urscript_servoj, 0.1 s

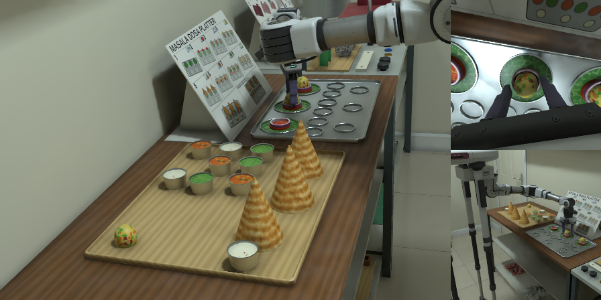R joints -3 81 94 87 99 86 -106, 671 -366 39, 0 0 -100, 38 -92 0, 54. Torso joints 652. Base. Camera 267 1252 631, 33 -85 -41, -94 -32 -10
servoj([-0.0610, 1.4177, 1.6401, 1.5114, 1.7219, 1.4943, -1.8532])
rq_move(129)
set_torso([0.652])
set_base([0.000, 0.000, 0.0000])

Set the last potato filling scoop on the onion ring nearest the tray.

servoj([-0.0883, 1.4747, 1.5969, 1.5527, 1.6694, 1.5430, -1.8588])
set_torso([0.644])
set_base([0.000, 0.000, 0.0001])
